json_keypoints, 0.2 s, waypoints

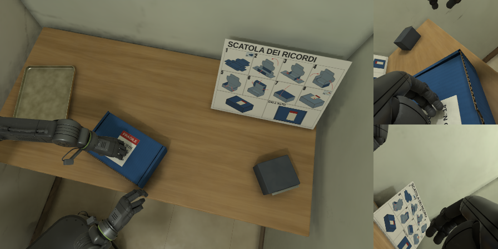R 590 -137 938, 79 -19 -59, 62 28 74, 16, tips 13 25 104, 20 53 105, 5 53 105, -9 34 56, -18 32 50. L 609 50 877, 1 -1 -100, -59 81 -2, 26, tips 13 -20 105, 18 -59 105, 4 -58 105, -11 -59 102, -23 -61 92. Base. Camera 658 -278 1769, 23 25 -94, 71 -70 -1
{"right": {"points": [495.9, -114.1, 1008.2, 579.1, -142.2, 924.4, 601.4, -132.3, 951.0], "thumb": [12.5, 24.6, 104.1], "index": [20.0, 53.1, 105.0], "middle": [4.9, 53.3, 105.1], "ring": [-8.5, 34.1, 55.6], "little": [-17.7, 32.3, 50.1]}, "left": {"points": [607.1, 51.3, 997.2, 595.2, 68.3, 876.8, 622.0, 31.3, 877.6], "thumb": [12.7, -20.2, 104.6], "index": [17.9, -58.6, 105.2], "middle": [3.7, -58.4, 105.2], "ring": [-10.5, -59.4, 102.4], "little": [-23.4, -60.5, 91.9]}, "base": [0.0, 0.0, 0.000]}

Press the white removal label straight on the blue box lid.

{"right": {"points": [496.0, -114.1, 1008.1, 579.1, -142.3, 924.2, 601.6, -132.2, 950.9], "thumb": [12.6, 24.6, 104.1], "index": [20.5, 53.0, 105.0], "middle": [4.9, 53.4, 105.1], "ring": [-8.6, 34.3, 54.9], "little": [-18.2, 32.3, 49.4]}, "left": {"points": [602.0, 50.1, 985.1, 589.6, 67.0, 864.7, 616.4, 29.9, 865.4], "thumb": [12.1, -19.5, 104.8], "index": [18.0, -58.6, 105.2], "middle": [3.7, -59.0, 105.3], "little": [-23.3, -60.4, 91.8]}, "base": [-0.1, 0.2, 0.000]}
